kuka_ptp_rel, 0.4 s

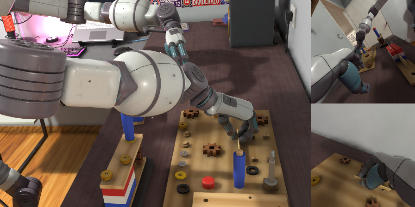R joints 111 41 -110 92 40 -44 96, 867 -156 35, 12 24 -96, 98 -21 7, 0, tips 22 48 153, 34 67 154, 9 68 154. L joints 75 55 -56 89 125 -56 -72, 728 206 99, 8 -42 -90, -15 89 -43, 60, tips 21 -18 154, 30 -98 155, 6 -99 154. Torso joints 453. Base. Camera 666 -1069 634, -2 89 -46, 100 -2 -10

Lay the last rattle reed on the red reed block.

R: PTP_REL {A1 2.62, A2 0.51, A3 -0.66, A4 1.84, A5 2.20, A6 -0.87, A7 -0.93}
L: PTP_REL {A1 -0.04, A2 0.04, A3 0.01, A4 0.06, A5 0.01, A6 0.03, A7 -0.01}
L: GRIP(60.4)
